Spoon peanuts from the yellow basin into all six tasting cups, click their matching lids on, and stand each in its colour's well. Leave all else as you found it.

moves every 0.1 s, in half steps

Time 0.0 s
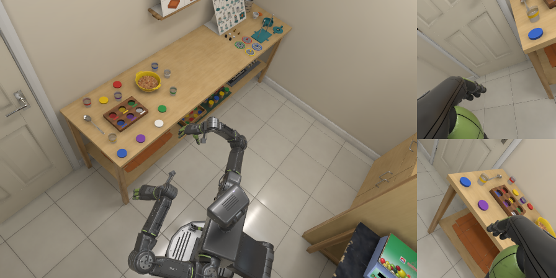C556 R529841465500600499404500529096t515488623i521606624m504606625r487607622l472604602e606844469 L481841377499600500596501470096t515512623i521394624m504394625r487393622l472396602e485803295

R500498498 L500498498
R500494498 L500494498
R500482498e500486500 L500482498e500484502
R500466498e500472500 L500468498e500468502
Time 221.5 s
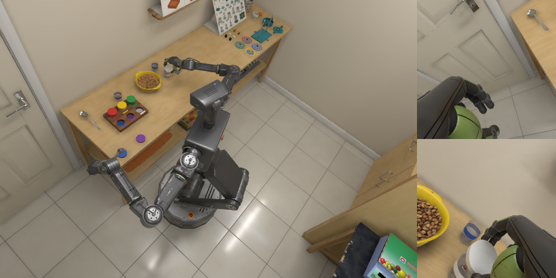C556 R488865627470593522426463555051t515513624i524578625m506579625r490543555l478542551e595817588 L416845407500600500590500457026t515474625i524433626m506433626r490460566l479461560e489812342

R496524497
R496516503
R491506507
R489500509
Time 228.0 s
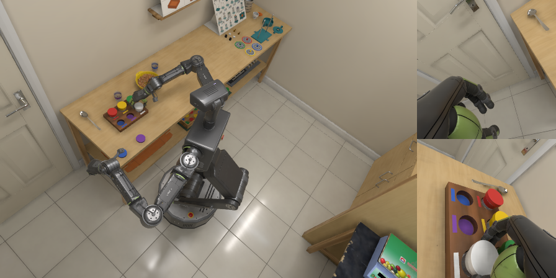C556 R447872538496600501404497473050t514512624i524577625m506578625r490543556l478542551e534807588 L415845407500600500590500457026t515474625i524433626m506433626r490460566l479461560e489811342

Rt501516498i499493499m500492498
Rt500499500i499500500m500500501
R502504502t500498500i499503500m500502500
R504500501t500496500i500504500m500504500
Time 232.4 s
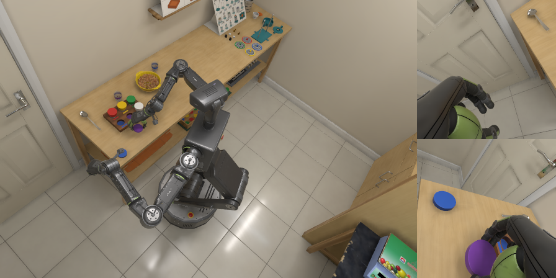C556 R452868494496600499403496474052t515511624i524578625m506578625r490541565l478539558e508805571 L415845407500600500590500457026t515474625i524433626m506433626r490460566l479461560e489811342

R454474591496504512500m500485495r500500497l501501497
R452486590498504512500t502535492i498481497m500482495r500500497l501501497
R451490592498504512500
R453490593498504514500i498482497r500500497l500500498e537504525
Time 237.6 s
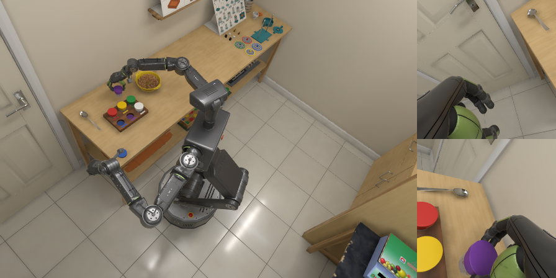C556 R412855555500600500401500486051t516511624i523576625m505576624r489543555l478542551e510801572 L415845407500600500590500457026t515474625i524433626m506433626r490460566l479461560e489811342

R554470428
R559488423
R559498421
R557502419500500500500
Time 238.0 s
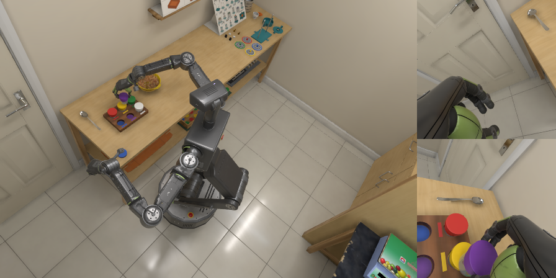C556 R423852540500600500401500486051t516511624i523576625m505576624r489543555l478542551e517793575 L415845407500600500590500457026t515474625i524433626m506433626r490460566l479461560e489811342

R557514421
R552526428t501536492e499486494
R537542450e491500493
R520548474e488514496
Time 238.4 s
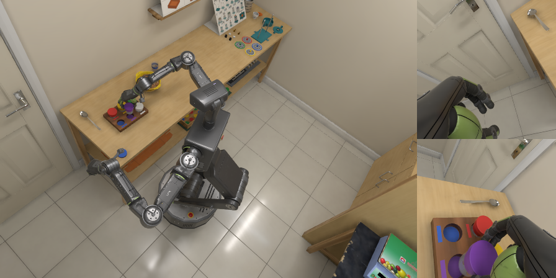C556 R434859525500600501401500486051t515511624i523576625m505577624r489543555l478542551e517790575 L415845407500600500590500457026t515474625i524433626m506433626r490460566l479461560e489811342

R509534493
hold
R502498502
hold
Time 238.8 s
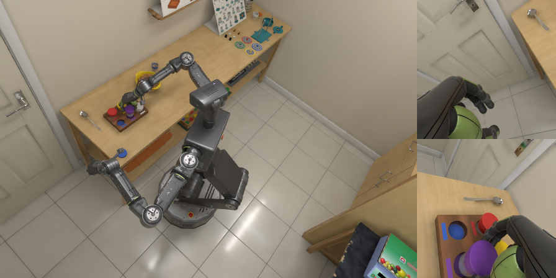C556 R434863524500600500401500486051t515511624i523576625m505577625r489543555l478542551e516792575 L415845407500600500590500457026t515474625i524433626m506433626r490460566l479461560e489811342

R502500500
R502514500501500504500
R504528501503500508500
R504532501501500508500
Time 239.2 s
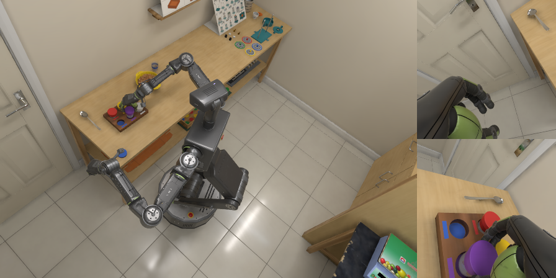C556 R434867524497600501401497486051t515511624i523576625m505577625r489543555l478542551e516794575 L415845407500600500590500457026t515474625i524433626m506433626r490460566l479461560e489811342

R504528499
R502524500
R502522500t503536492
R502514500
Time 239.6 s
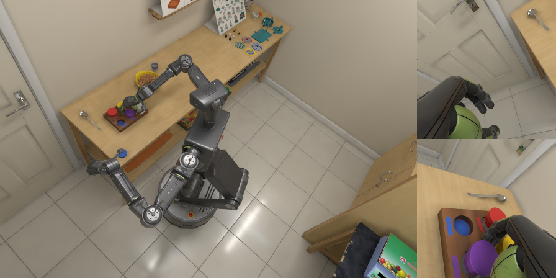C556 R434872524495600501401496485051t515511624i523576625m505577624r489543555l478542551e515798576 L415845407500600500590500457026t515474625i524433626m506433626r490460566l479461560e489811342

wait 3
Rt502519498i499492499m500491498
R504502503t500501500i500500501m500499500
Rt500498500i500502500m500502500
R504500501t500496500i500504500m500504500
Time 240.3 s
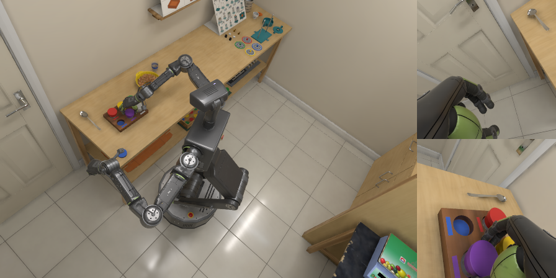C556 R434872524496600501401496485055t515509624i523578625m505579625r489543555l478542551e515798575 L415845407500600500590500457026t515474625i524433626m506433626r490460566l479461560e489811342

R503482492t500492499i500510499m500510500r500499502l500499501e499480494
R503462480t500491500i500513500m501513500r500498506l501497503e494472487
R501470446t500495500i500509500m501509500r500499504l500499504e475480473
R500494411500500498500t500500501r501497504l501499503
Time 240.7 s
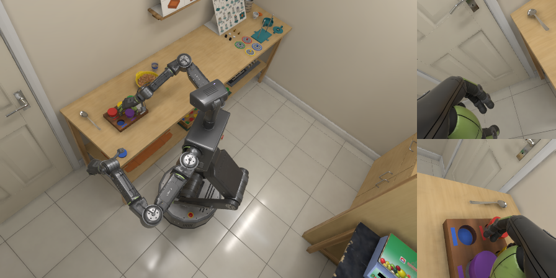C556 R434867515496600501401496485075t515500624i523591625m506591625r490541560l478540554e513794573 L415845407500600500590500457026t515474625i524433626m506433626r490460566l479461560e489811342

R498504395r500499505l501499506
R496506393500500498500
R498504395498500498500r500501503e445504430
R498504395r500500502e448500422
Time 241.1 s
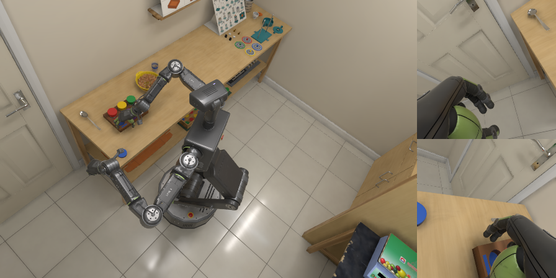C556 R433869492498600501401498486073t515502625i523591625m506591625r490540565l479539559e500795559 L415845407500600500590500457026t515474625i524433626m506433626r490460566l479461560e489811342

R500504395r500500501e450504417
R500506395500500498500e456510418
R498506395e461514414
R498504397498500500500e466530421
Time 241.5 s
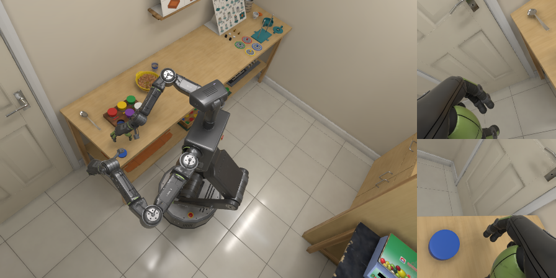C556 R432871469499600501401500485073t515502625i523591625m506591625r490540566l479539559e491797541 L415845407500600500590500457026t515474625i524433626m506433626r490460566l479461560e489811342

R499504413498500500500e472544434
R501502434e480552451
R501500464498500500500e490536472
hold
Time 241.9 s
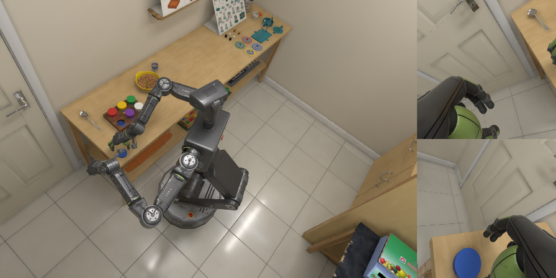C556 R432871456500600500401500486073t515502625i523591625m506591625r490540566l479539559e487806531 L415846407500600500590500457026t515474625i524433626m506433626r490460566l479461560e489811342

R502498502500500500500
hold
R504502501
R504520501e498528500
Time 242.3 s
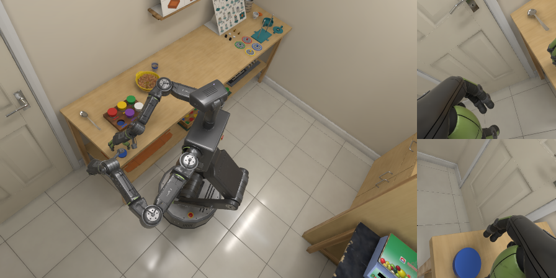C556 R432872456500600500401500486073t515502625i523591625m506591625r490540566l479539559e487806530 L415845407500600500590500457026t515474625i524433626m506433626r490460566l479461560e489811342

R504540501e498552502
R501548504e498562498
R501548504e502562500
R502542502e504560499
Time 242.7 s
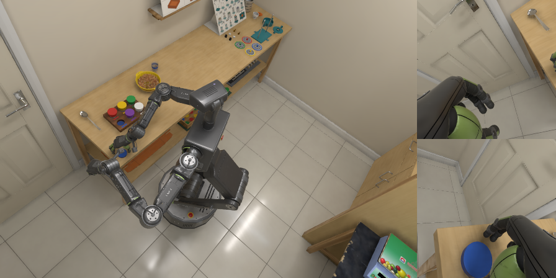C556 R432883457500600500401501486073t515502625i523591625m506591625r490540566l479539559e487818531 L415845407500600500590500457026t515474625i524433626m506433626r490460566l479461560e489811342

R502532500e506550499
R502518502e504532499
Rt501500500m500500501
R504510503t501504500i500497500m500497500r500500499l500501499
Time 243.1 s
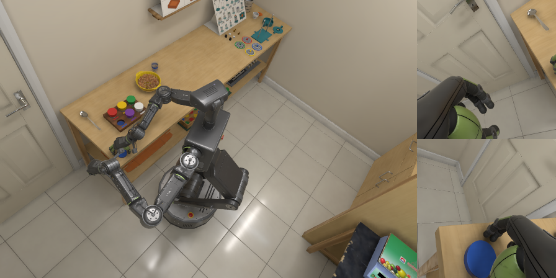C556 R432885456500600500401500486074t514501625i523590625m506590625r490540566l479539559e487825531 L416845407500600500590500457026t515474625i524433626m506433626r490460566l479461560e489811342

Rt501509500i500495500m500495500r500500497l501500497
Rt501513500i500493500m500493500
R504506503t502525499i499487500m500488499r500500497l501500497
R504500501t503536496i499482499m500483498r500500497e501510496
Rt503534494i499482498m500484497l501500498e502514498
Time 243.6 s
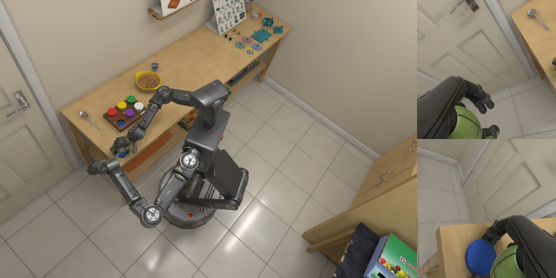C556 R432884456501600500401501486053t515513625i523581625m506581624r490540562l479539556e487825531 L415845407500600500590500457026t515474625i524433626m506433626r490460566l479461560e489811342

Rt502531493i499481497m499483497r500500497l500501498
Ri499481497m499482496l500500498
Rt502532492r500501497l500501498
Rm500483496l500501498
R504496503
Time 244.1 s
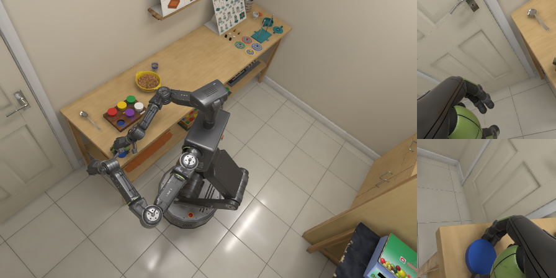C556 R432884456500600500401500486051t515513624i524579625m506579624r490540558l479540552e488826531 L415845407500600500590500457026t515474625i524433626m506433626r490460566l479461560e489811342

R504472503e500496502
R503444506r500501499l500501499
R507424527500504502500
R513420552501506504500
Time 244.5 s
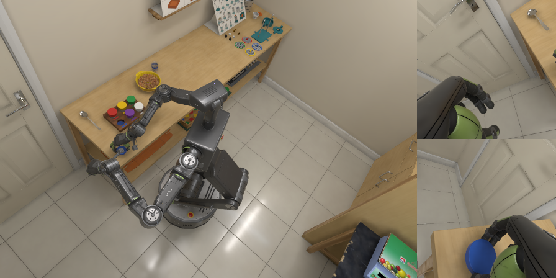C556 R433875459500600500401500487051t515513624i524579625m506579625r490541557l478541551e488823534 L415845407500600500590500457026t515474625i524433626m506433626r490460566l479461560e489811342

R518438579501508504500r499501499
R522464596501512504500e526480576
R520482606501514506500e535484583
R522490608501512506500
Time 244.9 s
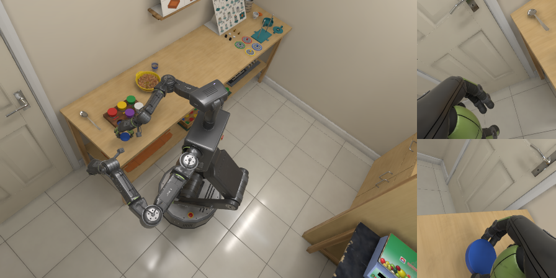C556 R436866478495600501400495495051t515513624i524579625m506579625r490542556l478542551e494818551 L415845407500600500590500457026t515474625i524433626m506433626r490460566l479461560e489811342

R522494606501512506500
R522494606503512506500
R522494608503512504500e559494574
R522492608501514504500e562492567
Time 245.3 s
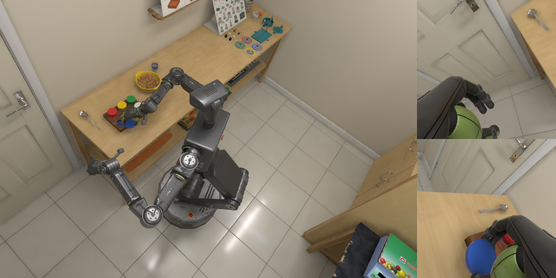C556 R440865498491600503400491503051t515513624i524579625m506579625r490542556l478542551e505817568 L415845407500600500590500457026t515474625i524433626m506433626r490460566l479461560e489811342

R522492608501514506500e568498564
R522494608501512506500e571498560 Le500500500
R522498606501512506500e572498552
R522492606503512506500
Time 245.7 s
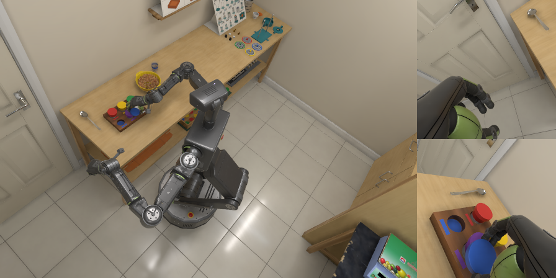C556 R444864522488599505402487512051t515513624i524579625m506579625r490542556l478542551e521817582 L415846407500600500590500457026t515474625i524433626m506433626r490460566l479461560e489811342

R522490606503512506500
R522494608501514504500
R522494608501514506500
R522494608503512506500e577490526
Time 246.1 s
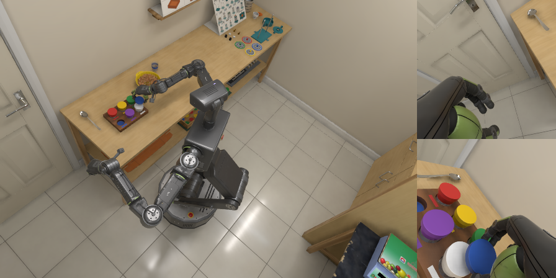C556 R448863548483598508404482523051t515513624i524579625m506579625r490542556l478542551e539817590 L415845407500600500590500457026t515474625i524433626m506433626r490460566l479461560e489811342

R522494606503512506500
R522492606501514506500
R522496606501514506500
R522494606501512506500
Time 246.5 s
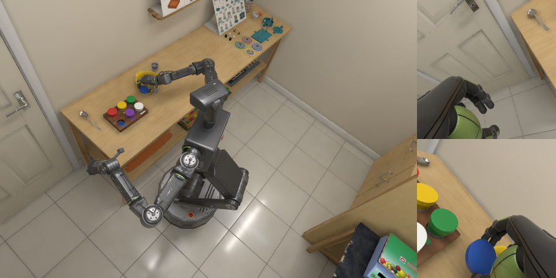C556 R452862571480597511408477532051t515513624i524579625m506579625r490542556l478542551e554816594 L415845407500600500590500457026t515474625i524433626m506433626r490460566l479461560e489811342

R522494608501512506500
R522494608503512506500
R522492606503514506500
R520492606501514508500
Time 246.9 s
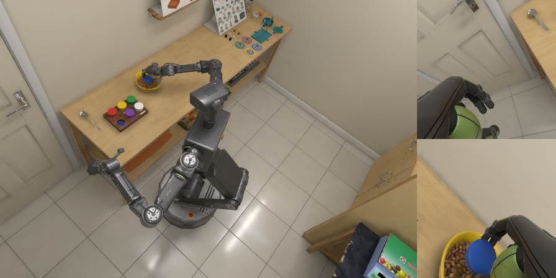C556 R457861595476596515412472540051t515513624i524579625m506579625r490542556l478542551e565816594 L415845407500600500590500457026t515474625i524433626m506433626r490460566l479461560e489811342

R520494606501512508500
R522494606503512506500e520492501
R523494604503514506500
R521492604501514506500
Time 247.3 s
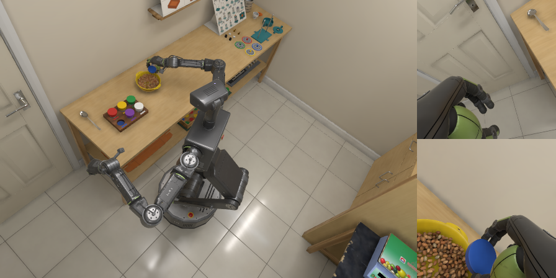C556 R461860618473595518418467547051t515513624i524579625m506579625r490542556l478542551e570815594 L415845407500600500590500457026t515474625i524433626m506433626r490460566l479461560e489811342

R521494604501512506500
R521494604501512506500
R518494589503512506500t503532492i497482497r500501499
R513494566503508504500
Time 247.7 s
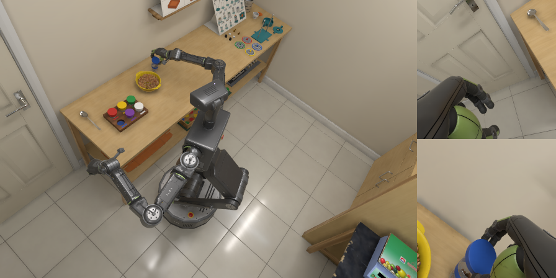C556 R465859640471593521424464554051t515513624i524579625m506579625r490542556l478542551e570815594 L415845408500600500590500457026t515474625i524433626m506433626r490460566l479461560e489811342

R507496535502504502500
hold
hold
hold
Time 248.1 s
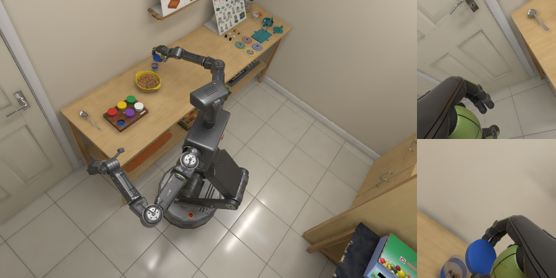C556 R465859645470593522426463555051t516513624i523579625m506579625r490543556l478542551e569815594 L415845407500600500590500457026t515474625i524433626m506433626r490460566l479461560e489811342

hold
hold
hold
R501498496
hold
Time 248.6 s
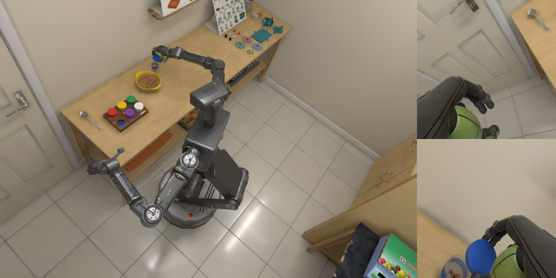C556 R465859645470593523426463555051t516513624i523579625m506579625r490543556l478542551e569815594 L415845407500600500590500457026t515474625i524433626m506433626r490460566l479461560e489811342

hold
R502496500
R500500498t501533492
R497520490
R494542481
R496546485
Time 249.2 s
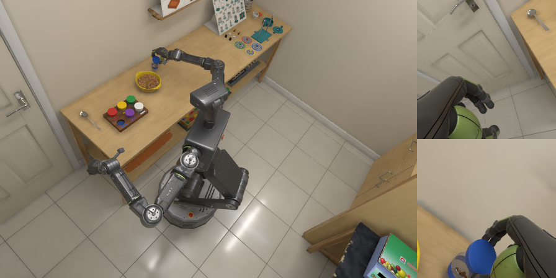C556 R465863643470593523426463555051t515513624i523579625m506579625r490543556l478542551e569817594 L415845407500600500590500457026t515474625i524433626m506433626r490460566l479461560e489811342

R497536492
R496524497
R494514501
R491506505
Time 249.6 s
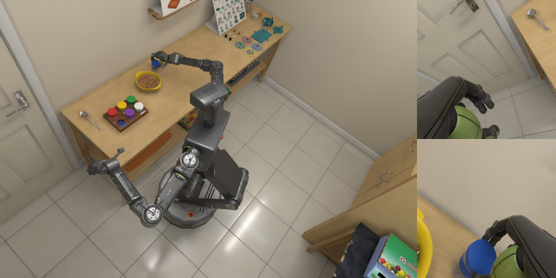C556 R463870642470593522426463555051t515513624i523579625m506579625r490543556l478542551e567819594 L415845407500600500590500457026t515474625i524433626m506433626r490460566l479461560e489811342

R491500509498500498500e482492502
R493500507493500491500
R493498505488500484500
R496502503483500478500
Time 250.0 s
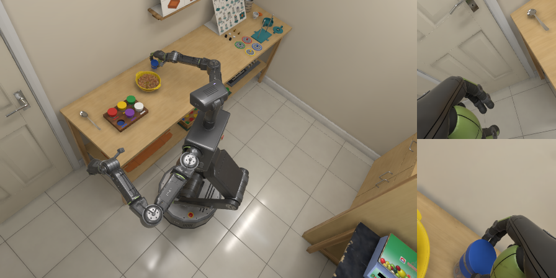C556 R462871643474595519424468557051t515513624i523579625m506579625r490543556l478542551e562817594 L415845407500600500590500457026t515474625i524433626m506433626r490460566l479461560e489811342

R494502503479500473500
R494502503479500473500
R494502501481500475500
R500502498486500482500t500533492i499483497m501484495
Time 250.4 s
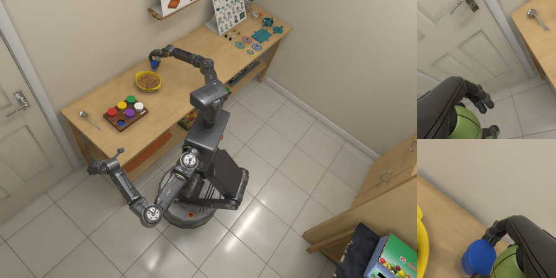C556 R461872644495600503420494560051t515513624i523579625m506579625r490543556l478542551e550816593 L415845408500600500590500457026t515474625i524433626m506433626r490460566l479461560e489811342

R503504496493500489500
R504508499
R502514498
R504520499500500500500t504532493
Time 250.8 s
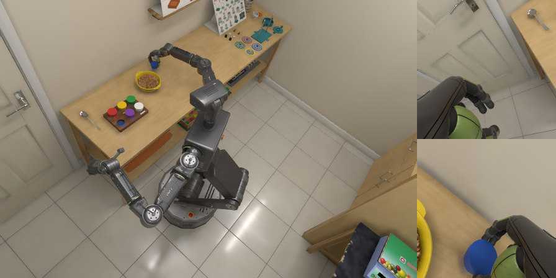C556 R461873644500600500420499560051t513513624i523579625m507579624r490543556l478542551e547816592 L416845407500600500590500457026t515474625i524433626m506433626r490460566l479461560e489811342

R504526501
R504534501
R504540501i499483497m499484497
R504540501
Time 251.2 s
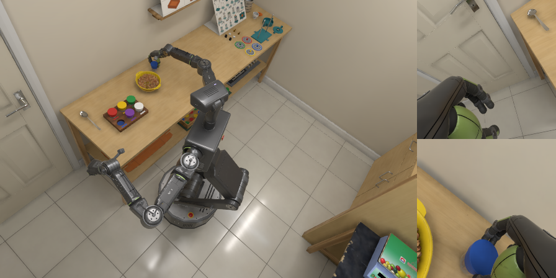C556 R461874644498600501420498560051t513513624i523578625m507579623r490543556l478542551e546817592 L416845407500600500590500457026t515474625i524433626m506433626r490460566l479461560e489811342

hold
hold
R506510501
R506486501
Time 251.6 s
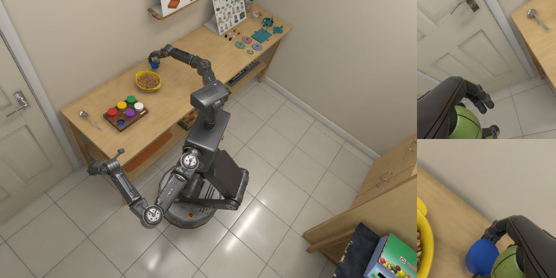C556 R461875643499600501420499560051t513513624i524578625m507579624r490543556l478542551e546817592 L416845407500600500590500457026t515474625i524433626m506433626r490460566l479461560e489811342

R504456501
R501424496
R497408475500496500500e508462501
R490408450500490500500
